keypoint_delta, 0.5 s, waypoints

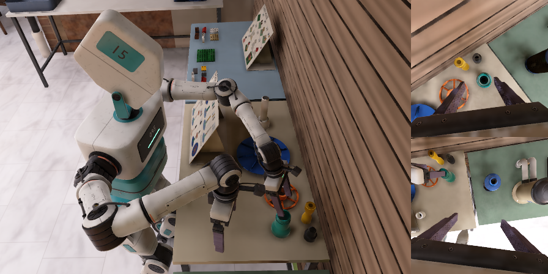R 18 852 482, 0 100 0, -30 0 -96, 128. L 247 1046 684, 28 95 -14, -45 0 -89, 86. Base. Camera 1212, -3 71 71, 100 5 0

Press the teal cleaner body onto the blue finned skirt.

R500500500500500500500500500 L499517483504499498506499497
